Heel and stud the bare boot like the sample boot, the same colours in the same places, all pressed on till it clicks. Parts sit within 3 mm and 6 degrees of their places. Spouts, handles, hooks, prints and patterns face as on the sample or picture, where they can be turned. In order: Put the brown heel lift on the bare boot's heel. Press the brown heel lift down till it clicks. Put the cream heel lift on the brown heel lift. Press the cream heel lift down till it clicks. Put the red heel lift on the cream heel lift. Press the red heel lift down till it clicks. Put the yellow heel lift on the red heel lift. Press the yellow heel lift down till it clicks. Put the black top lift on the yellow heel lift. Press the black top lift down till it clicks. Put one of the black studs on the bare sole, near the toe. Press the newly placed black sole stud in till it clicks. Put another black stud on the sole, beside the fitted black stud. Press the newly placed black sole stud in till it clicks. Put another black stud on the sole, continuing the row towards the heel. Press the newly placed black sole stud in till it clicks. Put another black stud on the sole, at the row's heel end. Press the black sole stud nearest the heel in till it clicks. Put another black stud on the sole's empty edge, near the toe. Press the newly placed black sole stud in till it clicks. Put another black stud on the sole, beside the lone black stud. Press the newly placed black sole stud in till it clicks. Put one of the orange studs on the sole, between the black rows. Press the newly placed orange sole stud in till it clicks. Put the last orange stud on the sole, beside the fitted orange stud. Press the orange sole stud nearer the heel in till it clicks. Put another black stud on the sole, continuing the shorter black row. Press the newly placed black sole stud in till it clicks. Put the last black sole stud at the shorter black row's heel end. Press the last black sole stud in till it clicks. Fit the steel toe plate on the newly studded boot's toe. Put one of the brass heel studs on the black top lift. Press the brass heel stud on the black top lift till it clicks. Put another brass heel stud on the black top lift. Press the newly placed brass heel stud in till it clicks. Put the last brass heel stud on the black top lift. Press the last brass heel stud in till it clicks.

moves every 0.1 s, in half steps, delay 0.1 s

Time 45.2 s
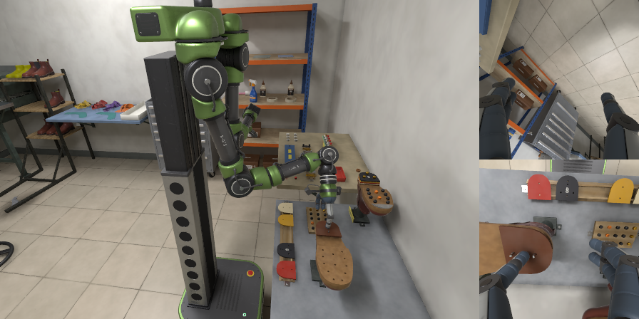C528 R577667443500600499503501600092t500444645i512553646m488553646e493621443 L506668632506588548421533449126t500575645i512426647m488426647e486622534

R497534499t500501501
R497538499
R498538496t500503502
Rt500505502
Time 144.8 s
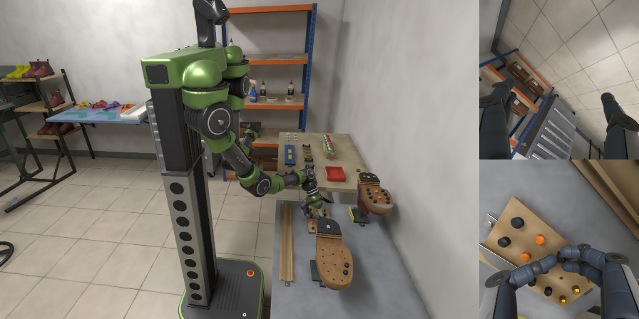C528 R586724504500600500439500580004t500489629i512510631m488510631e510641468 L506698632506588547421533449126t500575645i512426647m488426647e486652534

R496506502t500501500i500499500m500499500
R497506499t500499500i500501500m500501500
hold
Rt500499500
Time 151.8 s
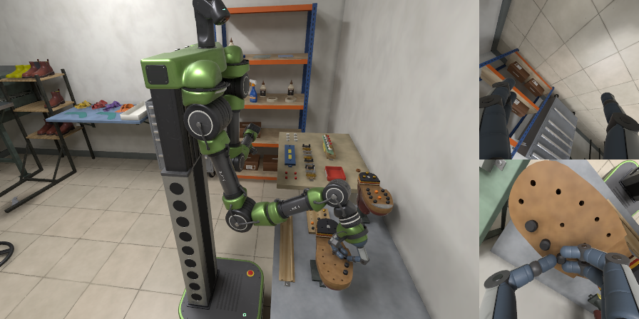C528 R578666391500600500440500580005t500488629i512510630m488510630e496650430 L506698632506588548421533449126t500575645i512426647m488426647e486652534

R491498500
R494498496
R497500495
R500500496i500499500m500499500
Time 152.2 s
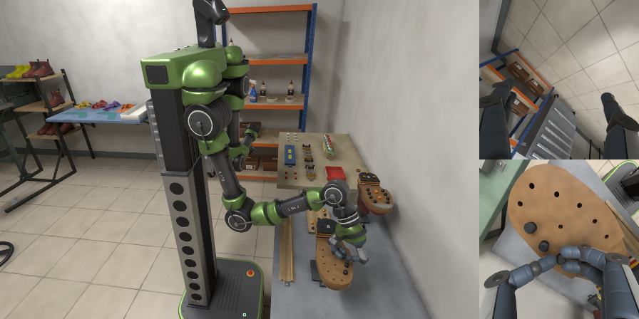C528 R578666391500600500440500580005t500488629i512510630m488510630e495650430 L506698632506588548421533449126t500575645i512426647m488426647e486652534

R501502497
R501502502
R499502503
hold
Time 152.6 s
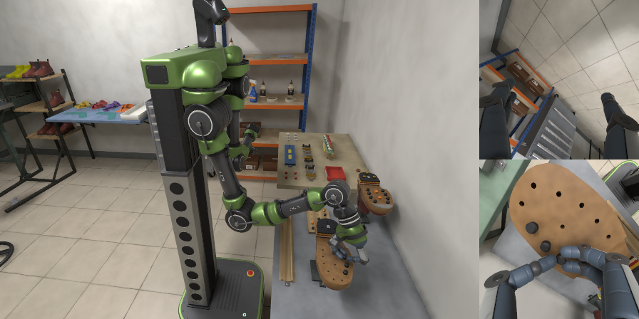C528 R578667391500600500440500580005t500488629i512510630m488510630e495650430 L506698632506588548421533449126t500575645i512426647m488426647e486652534

hold
hold
hold
R497500499t500501500
R497502499m500499500
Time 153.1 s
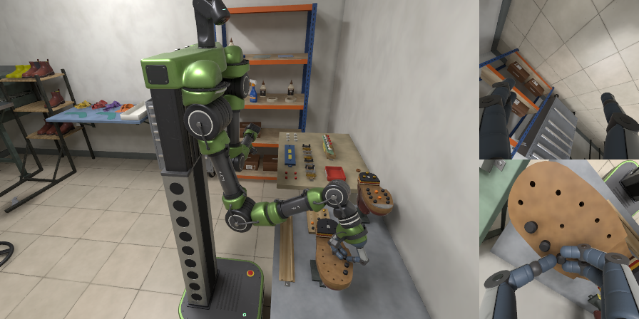C528 R578667391500600500440500580005t500488629i512510630m488510630e495650430 L506698632506588548421533449126t500575645i512426647m488426647e486652534

Rt500499500i500501500m500501500
Rt500498500i500503500m500502500
R496500502t500496500i500504500m500504500
R498498501t500495500i500505500m500505500
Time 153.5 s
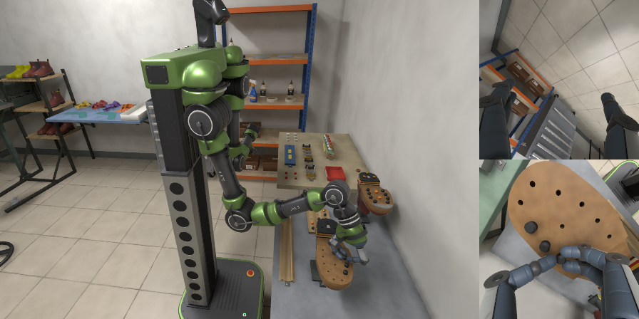C528 R578667391500600500440500580007t500488628i512511630m488511630e495650430 L506698632506588548421533449126t500575645i512426647m488426647e486652534

R498494501
R498488501t500495501i500504500m500504500
R494476505507500506500t500495501i500505500m500505500
R489466514514500511500
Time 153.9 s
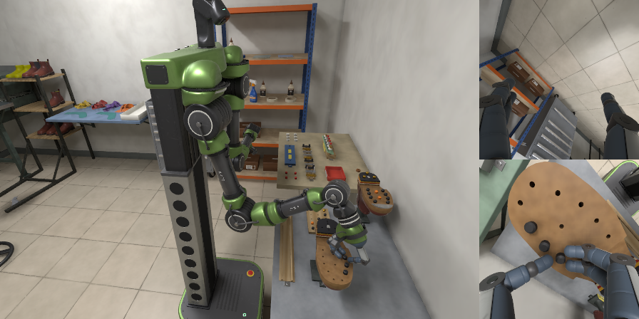C528 R578666391500600500440500580017t500482629i512516630m488516631e496650430 L506698632506588548421533449126t500575645i512426647m488426647e486652534

R482468522524500517500
R480476527528500522500
R482490522525500519500
R488502512518500514500
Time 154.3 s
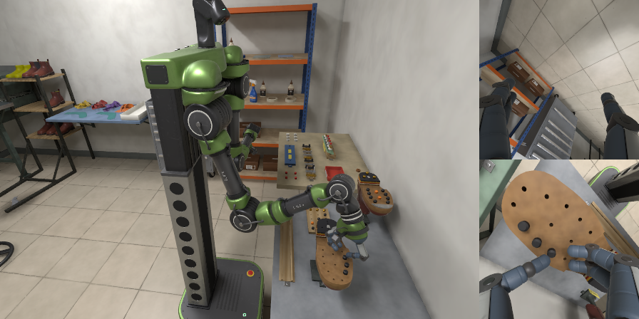C528 R575662395490599513440484579023t500479629i512520631m488520631e502648427 L506698632506588548421533449126t500575645i512426647m488426647e486652534

R495508503511500508500
R497514499
R501522497
R502530495
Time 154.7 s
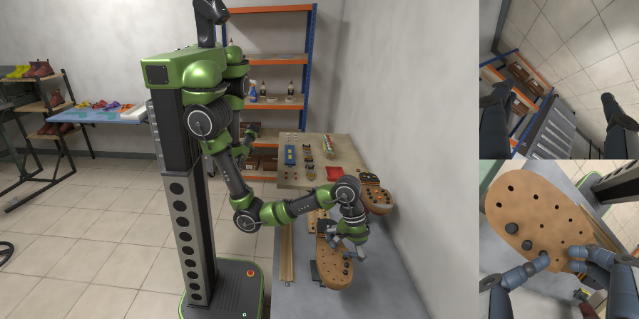C528 R575663395485597519441476577023t500480629i512520631m488520631e503647426 L506698632506588548421533449126t500575645i512426647m488426647e486652534

R502538495
R500542496t500496504
R499538498t500492506
Rt500489509
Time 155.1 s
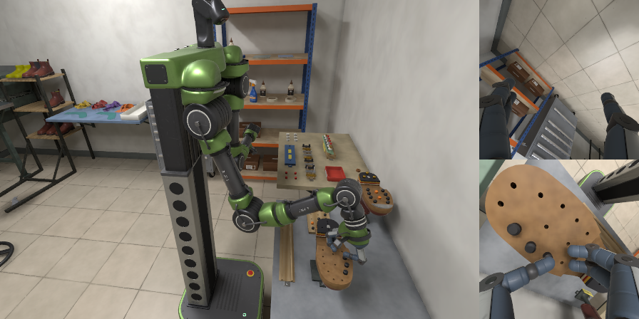C528 R576665394487597518441478578015t500487622i512520631m488520631e503648426 L506698632507588547421533449126t500575645i512426647m488426647e486652534

Rt500486511
Rt500483513
Rt500481514
Rt500478514
R492518506t500476515
